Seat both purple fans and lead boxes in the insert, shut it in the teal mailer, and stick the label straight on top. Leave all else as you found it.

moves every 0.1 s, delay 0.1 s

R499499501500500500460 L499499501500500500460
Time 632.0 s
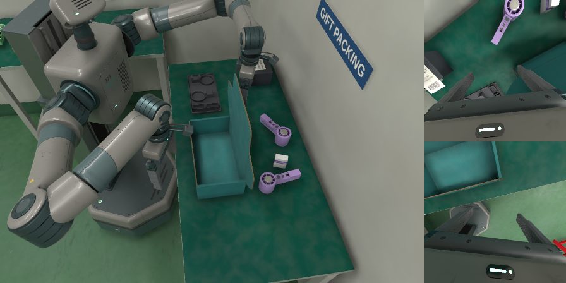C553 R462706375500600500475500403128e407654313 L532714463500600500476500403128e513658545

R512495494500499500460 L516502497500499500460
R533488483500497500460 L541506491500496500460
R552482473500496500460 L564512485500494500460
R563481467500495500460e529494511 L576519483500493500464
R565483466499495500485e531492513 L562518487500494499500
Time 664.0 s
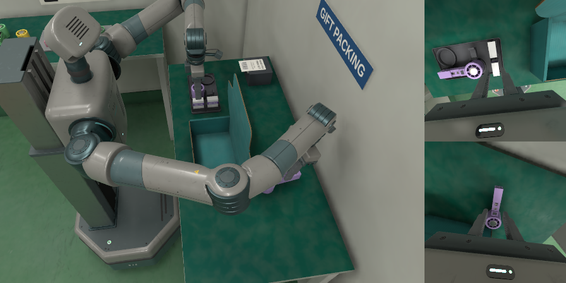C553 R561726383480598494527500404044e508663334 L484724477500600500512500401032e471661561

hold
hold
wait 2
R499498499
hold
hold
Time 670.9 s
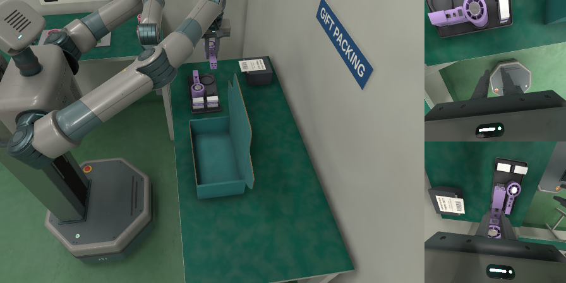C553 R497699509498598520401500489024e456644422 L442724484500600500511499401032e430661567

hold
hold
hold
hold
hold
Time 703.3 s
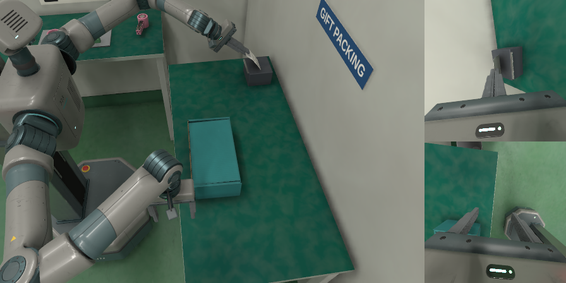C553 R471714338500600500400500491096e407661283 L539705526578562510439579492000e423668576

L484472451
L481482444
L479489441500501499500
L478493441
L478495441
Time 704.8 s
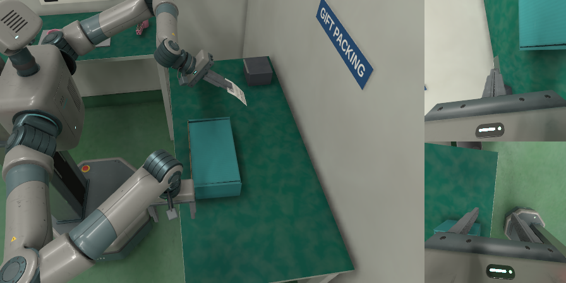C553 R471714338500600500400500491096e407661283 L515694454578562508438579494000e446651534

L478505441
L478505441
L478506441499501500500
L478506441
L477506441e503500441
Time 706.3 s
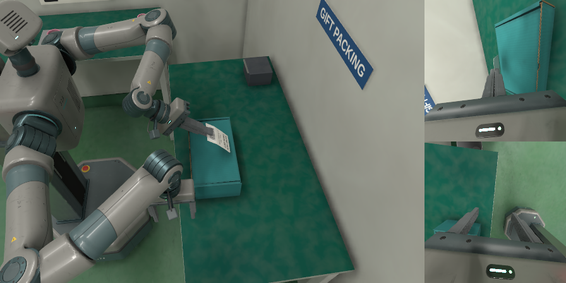C553 R471714338500600500400500491096e408661283 L498699406579561507439579495000e452650485

L499498501
hold
hold
L498508501
L497518500
L492525500
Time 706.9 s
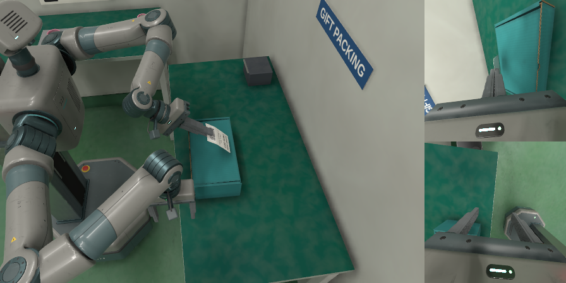C553 R471714338500600500400500491096e408661283 L498700406579561507439579495000e452650485

L488524499
L484523500
L484522500
L486523500
L490523500
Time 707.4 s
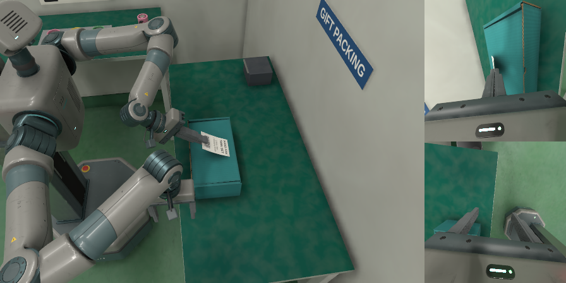C553 R471714338500600500400500491096e408661283 L493711405579561507439579495000e453656484

L493522500
L495520500
L496513501
L498506501500500500512
hold
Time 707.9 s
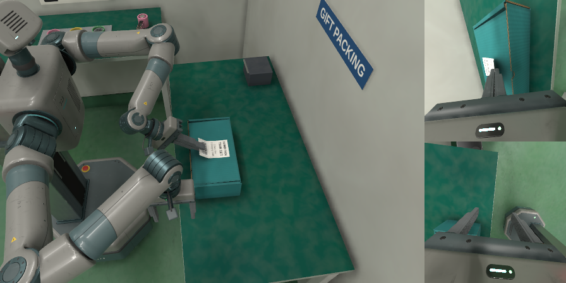C553 R471714338500600500400500491096e408661283 L491719405579561507439579495000e454662482

hold
hold
hold
hold
L489495500499500505500
L479492499499500510500e499493502
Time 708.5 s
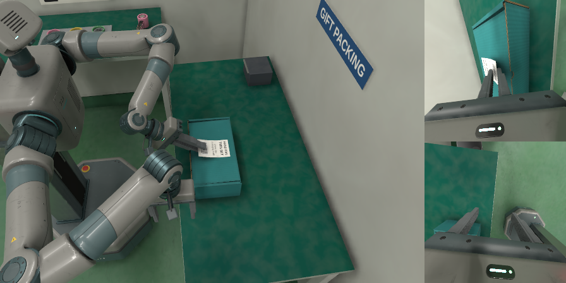C553 R471714338500600500400500491096e408661283 L491720405579561507439579495012e454662482

L470489498498500517500e497484502
L468489498498500521500e496479504
L474485498498500524500e497482507
L485482499498500525500e498488508
L508481502497500526500
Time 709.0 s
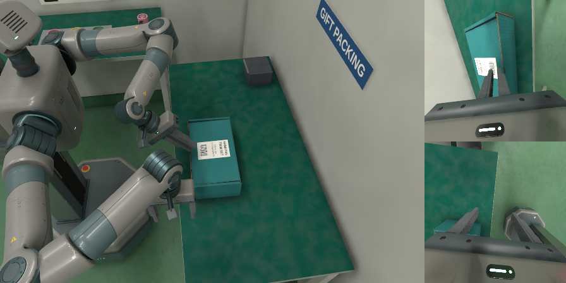C553 R471714338500600500400500491096e408661283 L481716404563578505423563493012e453656484

L530485504497500526500
L548495505497500525500
L558505506498500523500
L562515506498500518500
L563522507498500513500
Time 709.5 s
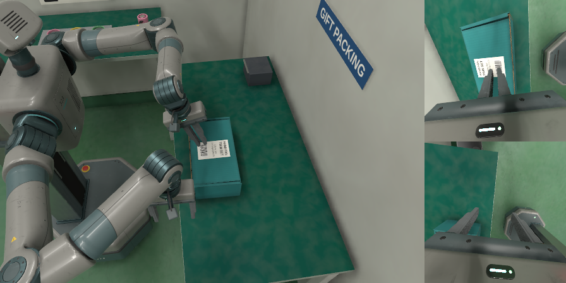C553 R471714338500600500400500491096e408661283 L490711405533594503406533492012e454658485

L550526507499500507500
L530526505
L512520503
hold
L498498501
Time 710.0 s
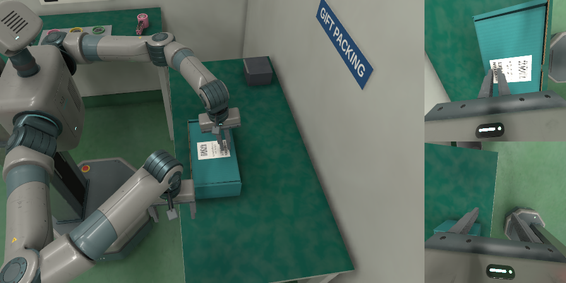C553 R471714338500600500400500491096e407661283 L511722407516599501402516491012e454667477

L495490501
L484488500e500492504
L471492499e501493512
L470502499
L479511499
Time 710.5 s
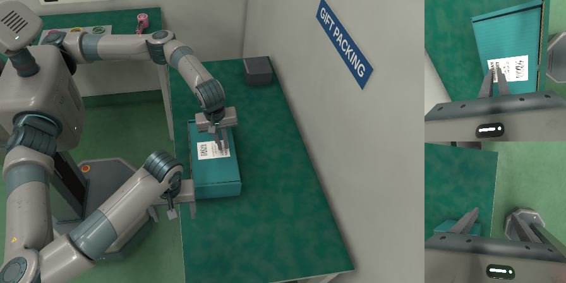C553 R471714338500600500400500491096e408661283 L508720406517598501402518491012e454665479

L491512500
hold
L496497500
L494489500
L483488499
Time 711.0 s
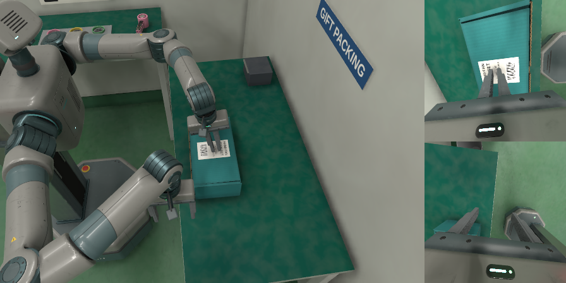C553 R471714338500600500400500491096e408661283 L503722406518598502402518491012e455666482

L471492498
L470502498
L479510499
L491511501
L497508501
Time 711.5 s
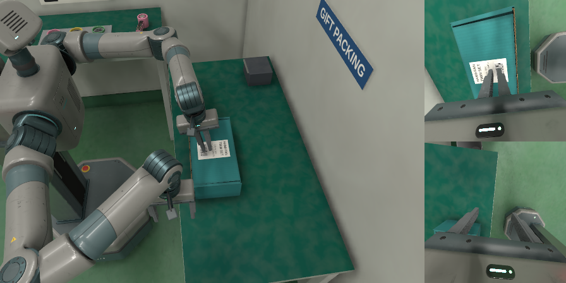C553 R471714338500600500400500491096e407661283 L494721405518598501402518491012e455666484

hold
hold
L493479505
L486458510e497476506
L474443519e496467517
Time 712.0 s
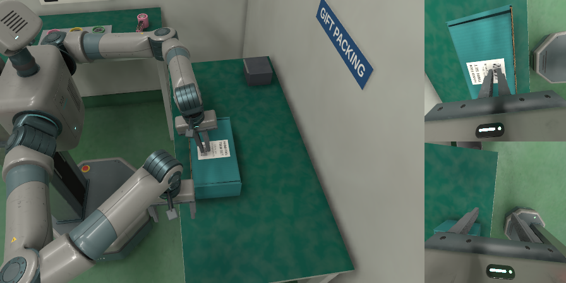C553 R471714338500600500400500491096e407661283 L493722405517598502402517491012e456667485

L462442526e493457528
L455448532e490454535
L454454533500500501540e489458535
L466468524500500501540
L481483513500500501537
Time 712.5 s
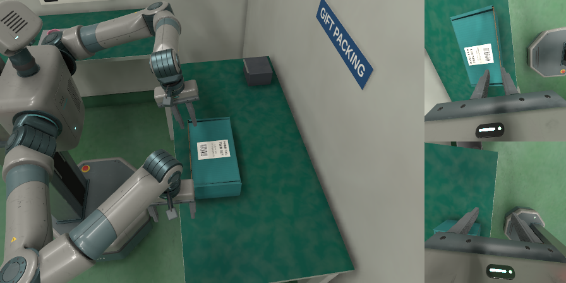C553 R471714338500600500400500491096e407661283 L479700415518598501402518491033e452649497

hold
L498499502
hold
hold
hold
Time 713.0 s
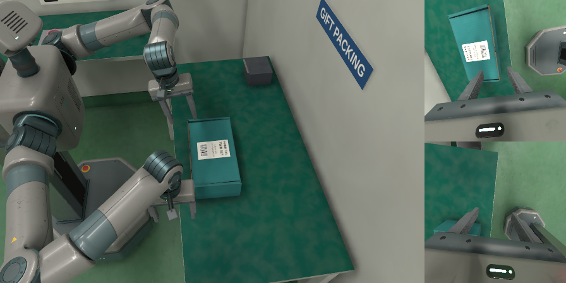C553 R471714338500600500400500491096e407661283 L475696418517598501402518491070e451646500

hold
hold
hold
hold
hold
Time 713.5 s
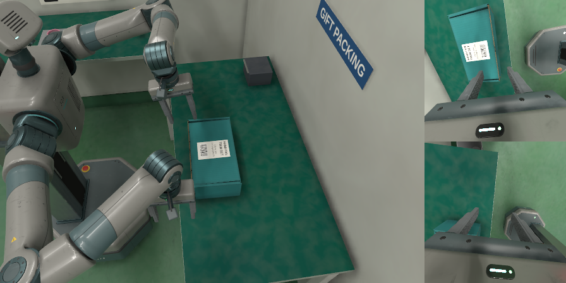C553 R471714338500600500400500491096e408661283 L475696418517598501402517491070e451646500

hold
hold
hold
hold
hold
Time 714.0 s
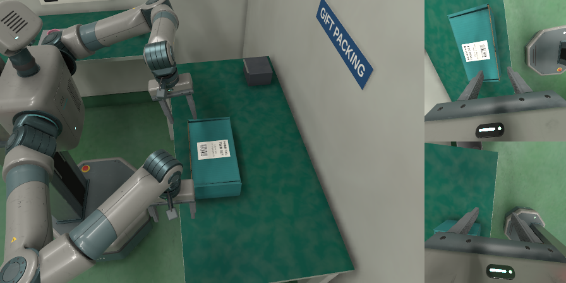C553 R471714338500600500400500491096e408661283 L475696418517598501402517491070e451646500

done
